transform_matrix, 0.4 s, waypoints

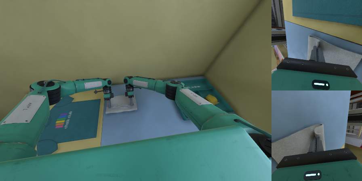R 524 -28 26, -67 0 -75, -75 -1 67, 4. L 528 161 23, -67 0 -75, 74 1 -67, 4. Base. Head -8 52. Camera 131 -10 727, 61 -9 -79, -14 -99 0
right matrix: 0.010 -0.745 -0.667 0.524 -1.000 -0.012 -0.001 -0.028 -0.007 0.667 -0.745 0.026; gripper: 0.004
left matrix: -0.010 0.745 -0.667 0.528 1.000 0.011 -0.003 0.161 0.005 -0.667 -0.745 0.023; gripper: 0.004
base: 0.000 0.000 0.000
head: -0.138 0.907

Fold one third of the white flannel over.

right matrix: 0.001 -0.767 -0.642 0.526 -1.000 -0.002 0.000 -0.028 -0.002 0.642 -0.767 0.028; gripper: 0.020
left matrix: -0.002 0.768 -0.641 0.532 1.000 0.006 0.005 0.161 0.008 -0.641 -0.768 0.027; gripper: 0.020
head: -0.144 0.905
